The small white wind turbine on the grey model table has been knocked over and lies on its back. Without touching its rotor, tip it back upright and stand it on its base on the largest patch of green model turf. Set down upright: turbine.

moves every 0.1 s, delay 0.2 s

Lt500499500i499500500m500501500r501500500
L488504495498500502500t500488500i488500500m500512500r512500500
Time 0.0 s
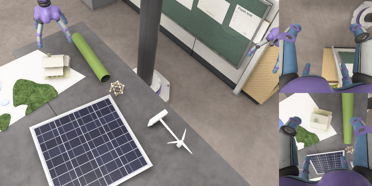C554 R394735516500600500590500456195t500390679i609500679m500609679r391500679 L690741493500600500400500507195t500610679i610500679m500390679r390500679

L470511487496499505500i488500500m500512500r512500500
L457516482494499507500t500490500i489500500m500511500r511500500
L453518480493500508500t500494500i489500500m500511500r511500500
L453517480493500508500t500495500i489500500m500511500r511500500
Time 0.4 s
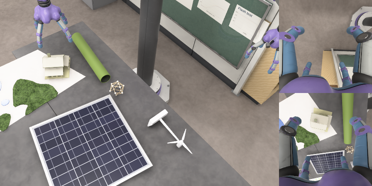C554 R394735516500600500590500456195t500390679i609500679m500609679r391500679 L684743491497600497400497506180t500600679i600500679m500400679r400500679

L453517479493499508500t500495500i489500500m500511500r511500500
L454517480494499508500t500494500i489500500m500511500r511500500
L454517480493499508500t500492500i489500500m500511500r511500500
L453518480493499508500t500492500i489500500m500511500r511500500
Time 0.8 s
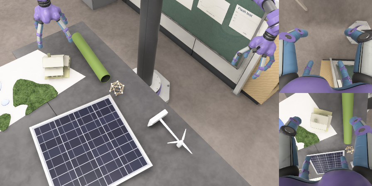C554 R394735516500600500590500456195t500390679i609500679m500609679r391500679 L661751481484598487401485506158t500592679i586500679m500414679r414500679

L454518480493500508500t500491500i489500500m500512500r511500500
L454517480493500509500t500491500i488500500m500512500r512500500
L454517480493499509500t500491500i488500500m500512500r512500500
L454517481493499508500t500491500i488500500m500512500r512500500
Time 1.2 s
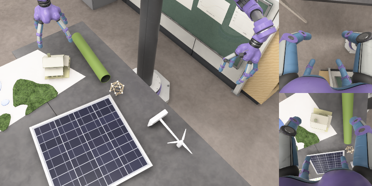C554 R394735516500600500590500456195t500390679i609500679m500609679r391500679 L641758473473594478404474507134t500581679i573500679m500428679r427500679

L453517481493499507500t500491500i488500500m500512500r512500500
L453517480493499508500t500489500i495500500m500505500r505500500
L454518480493499508500t500488500i494500500m500506500r506500500
L454518481493499508500t500488500
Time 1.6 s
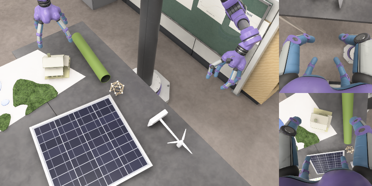C554 R394735516500600500590500456195t500390679i609500679m500609679r391500679 L620765465462587469408463509108t500570679i559500679m500442679r441500679

L454518481493499508500t500499499i497500499m500503499r503500499
L454518480493499508500t500493498i486500497m500514497r514500497
L454518480493499508500t500498500i499500500m500501500r501500500
L454517480493499508500t500490499i491500498m500509498r509500498
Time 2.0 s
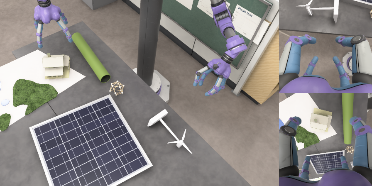C554 R394735516500600500590500456195t500390679i609500679m500609679r391500679 L600773457452579461413453512094t500560679i554500679m500446679r446500679

L454518481493499508500t500498501i506500501m500494501r494500501
L455517481493499508500
L456517481493499507500
L460516483493499506500
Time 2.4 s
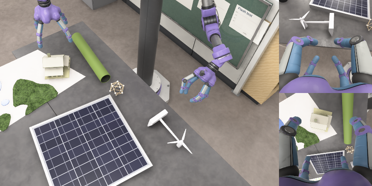C554 R394735516500600500590500456195t500390679i609500679m500609679r391500679 L579780449444568454419444516082t500552678i549500678m500451678r451500678

L465514485494499506500
L477510490496499504500
L490505496
hold
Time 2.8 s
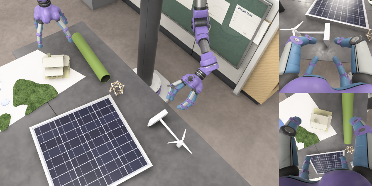C554 R394735516500600500590500456195t500390679i609500679m500609679r391500679 L563785442438559448424438520087t500554679i554500679m500447678r446500678

hold
hold
hold
L488512491500500501500t500495500i496500500m500504500r504500500
L475523483
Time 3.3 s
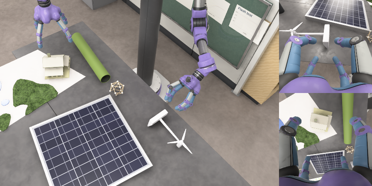C554 R394735516500600500590500456195t500390679i609500679m500609679r391500679 L561786441438558447424438520087t500554679i554500679m500447678r446500678

L472524480t500495500i496500500m500504500r504500500
L478519483t500495500i496500500m500504500r504500500
L484515486t500495500i496500500m500504500r504500500
L487512489t500495500i496500500m500504500r504500500
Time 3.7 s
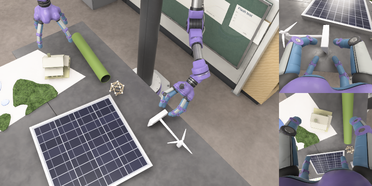C554 R394735516500600500590500456195t500390679i609500679m500609679r391500679 L552794435437557447425437520078t500548679i550500678m500450678r450500678

L493507493t500495500i496500500m500504500r504500500
Lt500495500i496500500m500504500r504500500
L500500500t500495500i496500500m500504500r504500500
Lt500495500i496500500m500504500r504500500
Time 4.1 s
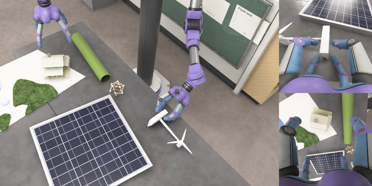C554 R394735516500600500590500456195t500390679i609500679m500609679r391500679 L548798431438557447425437520067t500542679i545500678m500455678r455500678

Lt500495500i496500500m500504500r504500500
Lt500495500i496500500m500504500r504500500
L500500500501500500500t500495500i496500500m500504500r504500500
Lt500495500i496500500m500504500r504500500
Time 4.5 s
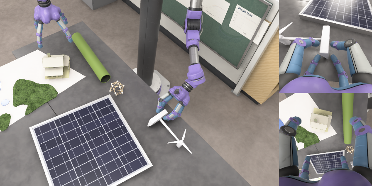C554 R394735516500600500590500456195t500390679i609500679m500609679r391500679 L548798431438558447425437520057t500536679i541500678m500459678r459500678

Lt500495500i496500500m500504500r504500500
Lt500495500i496500500m500504500r504500500
Lt500495500i496500500m500504500r504500500
Lt500499499i499500500m500504500r504500500
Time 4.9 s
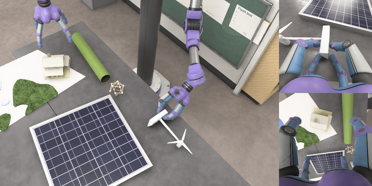C554 R394735516500600500590500456195t500390679i609500679m500609679r391500679 L548798431438558447425437519046t500530679i537500678m500464678r463500678

Lt500500499i501500500m500504500r504500500
Lm500504501r504500501
Lm500504500r504500500
Lm500505500r505500500
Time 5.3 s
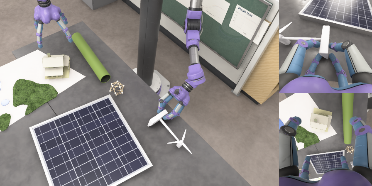C554 R394735516500600500590500456195t500390679i609500679m500609679r391500679 L548798431438558447425437519040t500528679i536500679m500469679r469500679

Lm500506500r506500500
Lm500505500r505500500
Li498500499m500502499r502500499
Lt500493497i487500495m500511494r511500494
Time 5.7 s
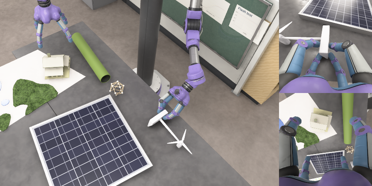C554 R394735516500600500590500456195t500390679i609500679m500609679r391500679 L548798432438558447425437519035t500528679i537500679m500473680r473500680

Lt500485492i477500489m500521487r521499487
Lt500481490i472501486m499527483r528499483
Lt500483491m498525485r525497485
Li477506489m496523487r522495487
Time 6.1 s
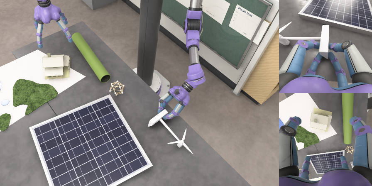C554 R394735516500600500590500456195t500390679i609500679m500609679r391500679 L548799432438558448425437519027t500524677i531497677m502478677r478503677

R500500499500501500500t500506500i494500500m500494500r506500500 L500498500r520493488
R497500494498504498500t500512500i488500500m500488500r512500500 L501490500i478508489
R494500489496509495500t500511500i489500500m500489500r511500500 L502480501r520492488
R492500484494513492500t500509500i489500500m500489500r511500500 L502470502
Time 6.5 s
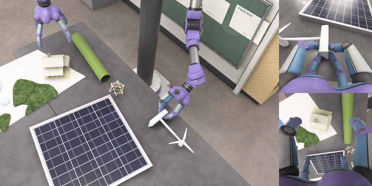C554 R394735516500600500589500455192t500394679i606500679m500606679r394500679 L548798432438558448425437519025t500523677i530496677m502479676r480504676

R493501482494514492500t500506500i489500500m500489500r511500500 L501466503499501500500i477509488m495522487r520491488
R494502480494515491500t500505500i489500500m500489500r511500500 L497464502495504499500
R495503479494515490500t500505500i489500500m500489500r511500500 L491465502491507497500
R496504479495515490500t500507500i489500500m500489500r511500500 L486471502488509496500i477510488m494522487r520490488
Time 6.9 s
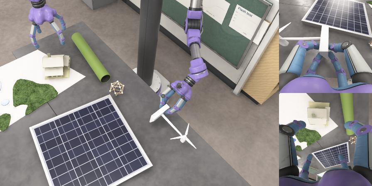C554 R391735509510599491579487440165t500406679i591500679m500591679r409500679 L548785432438558447425437521025t500524677i530496677m503479676r480504676

R498505478496515489500t500508500i489500500m500489500r511500500 L485478502486510495500
R501506477497515488500t500509500i489500500m500489500r511500500 L485484501486511496500t500484491i477511488r520489489
R503508477497514488500t500509500i489500500m500489500r511500500 L484486501487511496500
R504508477498514488500t500509500i489500500m500489500r511500500 L484488501487511496500i477512488m493522488r520488489
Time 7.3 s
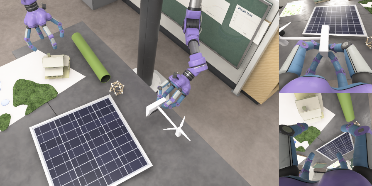C554 R390736500523595480560470426143t500415679i578500679m500578679r422500679 L543774433434552446425448541025t500524677i530497677m503479676r480504676

R506508476498514487500t500509500i488500500m500488500r512500500 L483489501486511496500
R511508474499513487500t500509500i488500500m500488500r512500500 L484491500486511495500
R514508474500512486500t500511500i488500500m500488500r512500500 L484491501486511495500i477513487m492522487r520487488
R518509472501512485500t500511500i487500500m500487500r513500500 L484492500487511496500
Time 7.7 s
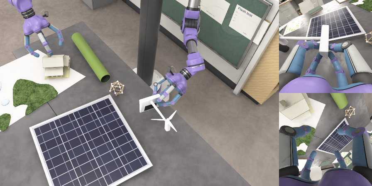C554 R393739490535589471537459417118t500426679i564500679m500564679r436500679 L536769434428546447431463562025t500524677i530497677m503478677r480503676

R521509472501512485500t500512500i487500500m500487500r513500500 L484493500487510496500
R526508471502511485500t500512500i489500500m500489500r511500500 L484492500487510496500i477514487m491522487r520487488
R529507469503509484500t500513500i494500500m500494500r506500500 L484492501487511496500
R535506468504508483500t500513499i496500499m500496499r504500499 L484492500487511496500
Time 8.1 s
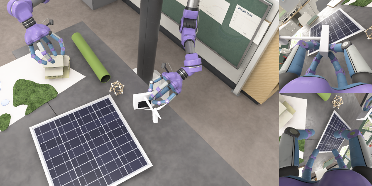C554 R401743478548580465512454412089t500441679i549500679m500549679r451500679 L528765434423540450440481578026t500524677i530497677m503478677r480503676

R540504468504508484500t500504499i493500498m500493498r507500498 L484492500487511495500i477515487m490522487r520485488
R544502469505506485500t500509497i484500495m500484495r516500495 L484492501486511495500
R546500469506505485500t500502499i497500499m500497499r503500499 L484492501487511496500
R548497471506504486500t500509498i492500497m500492497r508500497 L484492500487510496500
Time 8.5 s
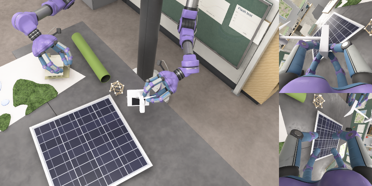C554 R417744463562569463491459409069t500453678i542500678m500542678r458500678 L521762435418536456453501588026t500524677i530498677m503478677r480503676

R548496474506503487500t500500502i509500503m500509503r491500503 L485491500487510496500i477516487m489522487r520485488
R549494477506501487500t500499502 L491496501492506497500
R550492478506500488500
R551490480506500489500 L500500500t501483490i477517486m488522487r520484487
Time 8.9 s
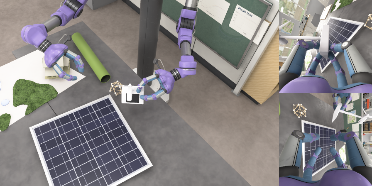C554 R437743451574558466479471407060t500458678i538500677m500538677r462500677 L515759435414533461467521592026t500524677i530498677m503478677r480502676

R551489482507500490500
R550488484507499491500
R549487486506498492500 L500500500500501501500
R545488489505498493500
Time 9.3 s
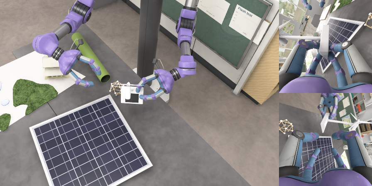C554 R459738442583548471476484404067t500457679i543500679m500543679r457500679 L514758435414534461467522592026t500524677i531498677m503478677r480502676

R537489492505498495500 Lt501483490i477516487m487522487
R521493496503499497500
hold
R500500500
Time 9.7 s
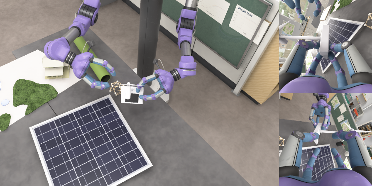C554 R476733438588542477478494403067t500457679i543500679m500543679r457500679 L514758435414533462467521592026t500524677i531498677m503478677r480502676

Lt501483490m486522487
R503502500t500506500i495500500m500495500r505500500
R516509497497500499500
R531516494495501499500t500506500i495500500m500495500r505500500
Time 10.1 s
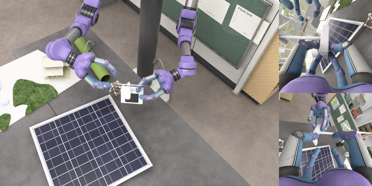C554 R477733438588541477478494403067t500457679i543500679m500543679r457500679 L514758435414533462467521592026t500524677i531498677m503478677r480502676

R538518493496501499500t500506500i494500500m500494500r506500500 Lt501483490m485522487
R534515492497501499500t500505500i495500500m500495500r505500500
R528513493t500506500i494500500m500494500r506500500
R524511494t500506500i494500500m500494500r506500500 Lt501483490m484522487
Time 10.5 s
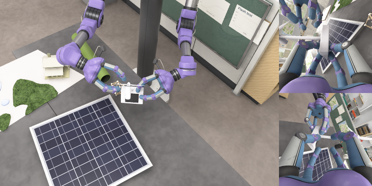C554 R490739435588539474477489403052t500465679i537500679m500537679r463500679 L514758435414533462467521592026t500524677i530498677m503478677r480502676

R520509495t500506500i494500500m500494500r506500500 Lt501483490
R515506496t500506500i494500500m500494500r506500500 Lt501483489
R508503498t500506500i494500500m500494500r506500500 Lt501483489
Rt500506500i494500500m500494500r506500500 Lt501483490
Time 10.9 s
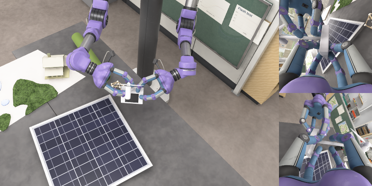C554 R499743432589538474477488403038t500472679i530500679m500530679r470500679 L514758435414533462467521592026t500524677i530498677m502478677r479502676

Rt500506500i494500500m500494500r506500500 Lt501483490
R500500500t500506499i494500499m500494499r506500499 Lt501483490
Rt500506499i494500499m500494499r506500499 Lt501483490m483522486
Rt500501499i494500499m500499499r506500499 Lt501483490
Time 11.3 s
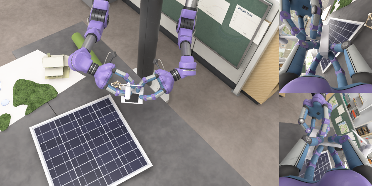C554 R500744432588538474476488404026t500479679i524500679m500524679r476500679 L514758435414533462467521592026t500524676i530498677m502478677r479502676

Ri495500500r501500499 Lt501483490
Rt500505498i495500498m500493497r506500497 Lt501483490
Rt500514493i484500490m500480490r518500490 Lt501483490
Rt500521488i474501482m501470482r529499482 Lt501483490
Rt500523486i472502480m502469480r530498480 Lt501483490
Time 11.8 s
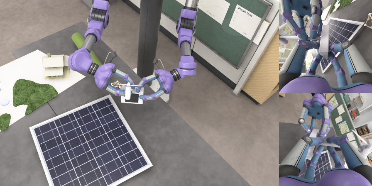C554 R500744432588539474476488404022t500481679i518500679m499522679r479501679 L514758435414533462467521592026t500524676i530498677m502478677r479502676

Ri475504483m505472482r527496482 Lt501482490
Ri480506486m506473482r526494483 Lt501482490
Ri480507487r526493483 Lt501482490
Lt501482490
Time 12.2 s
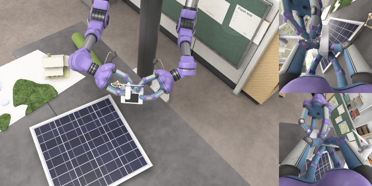C554 R501744432588539474476489403013t500484678i512496675m496517677r484504677 L514758435414533462467521592026t500524677i530498677m502478677r479502676

Lt502482489
Ri480508487m507473482r526491483 Lt502482489
Lt502482489
Rt499521487i480509487m508473482r526490483 Lt502482489
Lt502482489
Rt499521487i481510487r526489483 L501500501500500500500t501486492i481508490m492518490r516492491
Lt500495498i494504498m496506498r505496498
Rt499521486i481511487m509473481r526488482 Lt500501500i501500500m500499500r499500500
Lt500503500i503501500m499497500r497500500
Rt499521486i481512487r526487482 L500500500t500505500i504501500m499495500r495499500
Lt500510501i509503501m497487501r486498501
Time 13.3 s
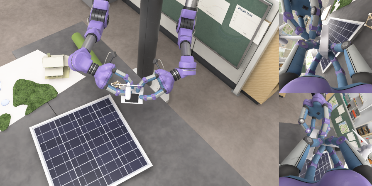C554 R500744432588539474476489403013t500484678i512497675m497517677r484503677 L514758435414533462467521592029t500525677i532496677m504477677r479503677

Rt499521486i481513487m509472481r526486482 Lt500510501i511503501m496486501r487498502
Rt499521486i481514487m510472481r526485482 Li507502501m497490501r490498502
Rt499521486 Lt500502501i500501501m499497501
Rt498521486i481515487r526484482 Li494500501
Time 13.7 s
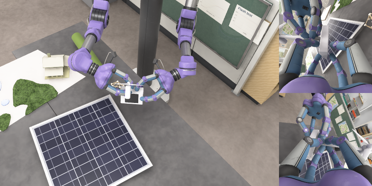C554 R500744432588539474476488404013t500484678i513497675m497517677r484503677 L514758435414533462467521592052t500535678i542499678m500464678r466501678

Rt498521486
Rt498521486i481516487m511472481r526483481 Li496500500
Rt498522486
Rt498522486i481517487r526482481
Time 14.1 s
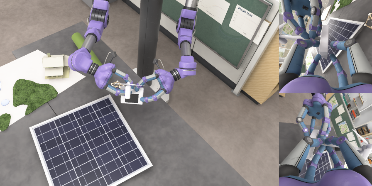C554 R500744432588539474476488404013t500484678i513497675m497517677r484503677 L514758435414533462467521592054t500536679i538500679m500463679r464500679

Rt498522486 L501499501
Rt498522486m512472481 L509496505
Rt498522486i482518488 L519493509
Rt498522485i481518487 L527490512
Rt498522486 L530488515
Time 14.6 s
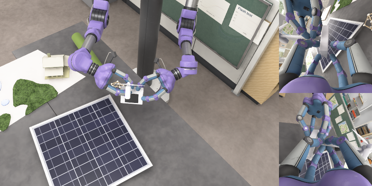C554 R500744432588539474476488404013t500484678i513497675m497517677r484503677 L516758436414533462467521592053t500536679i537500679m500463679r464500679

R500500500t498522486 L533487516
Rt498522486m513472481 L532487515
Rt498522485m513472480 L520492509
Rt498522485
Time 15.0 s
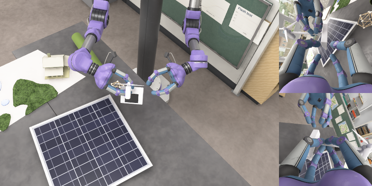C554 R501744432588538474476488404013t500484678i513497676m497517677r484503677 L530752442414533461467521592053t500536679i537500679m500463679r464500679

Rt498522485 L500500500
Rt497522485m514472480 L500500500
Rt497522485
Rt497522485r526482482
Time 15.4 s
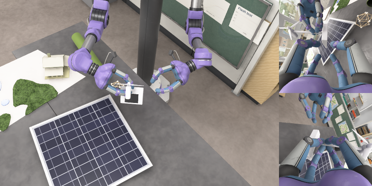C554 R501744432588539474476488404013t500485678i513497676m497517677r484503677 L534751444414533462467521592053t500536679i537500679m500463679r464500679

R491503498498502500500t497522485
R476510496494506500500t497522485
R463516495490510500500t497522485m514471480
R456518494487512500500t497522485
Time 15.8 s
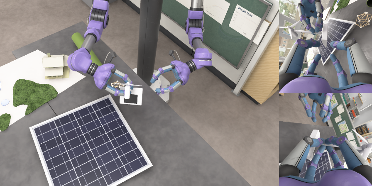C554 R498745431588538471474486404013t500485678i513497676m498517677r484503677 L534751444414533462467521592053t500536679i537500679m500463679r464500679

R454519494487513501500t497522485m515471480
R453519495487513501500t497522485
R453518497487514501500t497522485
R454518498487515501500t497522485m515471479
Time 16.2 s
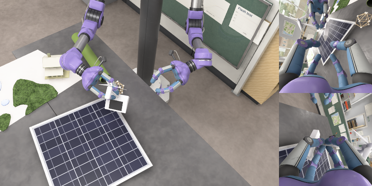C554 R479753428581533450459470414013t500485678i513497676m498517678r484503677 L534751444414533462467521592053t500536679i537500679m500463679r464500679

R455517498487515501500t497522485
R456516498487515501500t497522485i480518486
R456515499488515501500t497522485
R458514501488515501500t497522485
